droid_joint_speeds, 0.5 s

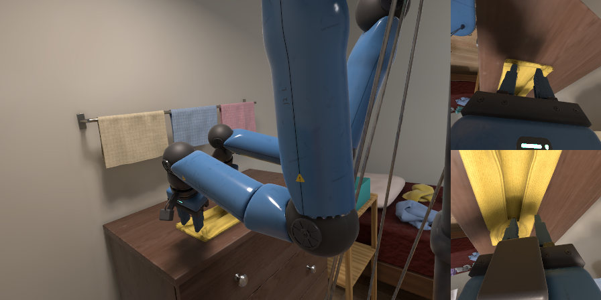R joints -37 12 97 -22 -100 -78, 493 -12 261, 32 -22 -92, 91 35 23, 36. L joints 2 -11 120 17 -88 -78, 435 164 250, 34 -28 -90, 93 24 28, 36. Torso joints 844. Base. Camera -107 534 558, 71 -68 -18, -70 -70 -10

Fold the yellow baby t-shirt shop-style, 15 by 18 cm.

[0.04, 0.21, -0.25, 0.19, -0.06, -0.54, 0.61, -0.14, 0.01, 0.04, -0.18, -0.10, 0.72, 0.62, 0.000, 0.000, 0.000, 0.000]
